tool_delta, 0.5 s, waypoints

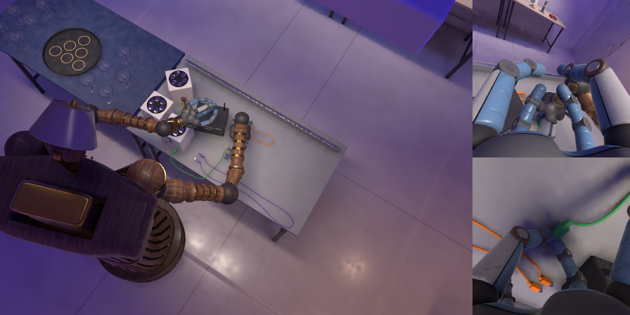R 121 2079 898, 0 100 0, -84 0 54, 2, tips 0 -10 178, 138 0 164, 0 11 178, -138 0 164. L -38 1743 938, 83 16 53, 26 -96 -12, 34, tips 0 27 179, 27 0 179, 0 -27 179, -27 0 179. Base. Camera 2877, 5 93 35, 100 -5 0

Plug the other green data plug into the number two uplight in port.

R500500490500500500498t500514491i485500510m500482489r515500510 L500500500500500500501t500500500i500500500m500500500r500500500 B500500500
